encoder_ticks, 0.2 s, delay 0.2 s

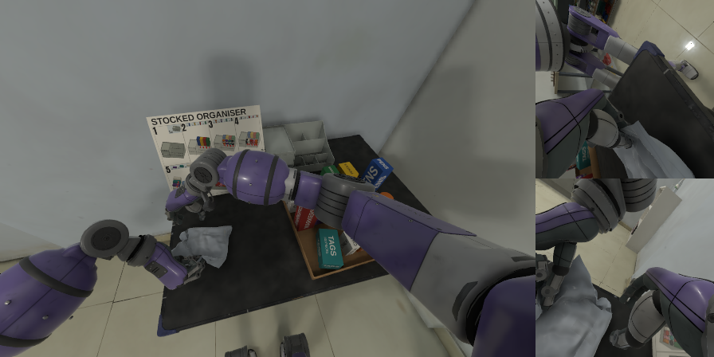R joints 79 5 -73 78 65 -59 -22, 452 168 831, 0 0 -100, 9 100 0, 48, tips 15 16 125, 24 78 125, 7 78 125, -10 40 66. L joints 31 52 -30 115 87 -78 -142, 332 150 796, 40 -49 -77, 90 36 24, 0, tips 12 -41 126, 25 -48 125, 7 -52 127, -10 -43 56. Torso joints 440. Base. Head -11 50. Camera 158 -14 1319, 63 -12 -77, -18 -98 0
2944,2105,1220,2932,2793,1380,1793,48,15,16,125,24,78,125,7,78,125,-10,40,66,2405,2642,1703,3352,3032,1162,428,0,12,-41,126,25,-48,125,7,-52,127,-10,-43,56,440,0,0,2048,1928,2617

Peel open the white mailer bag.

2912,2144,1226,3021,2660,1361,2035,29,15,25,125,24,70,125,7,70,125,-10,40,66,2405,2642,1703,3352,3032,1162,428,0,16,-65,117,20,-39,121,5,-40,120,-10,-42,56,440,0,0,2048,1928,2617
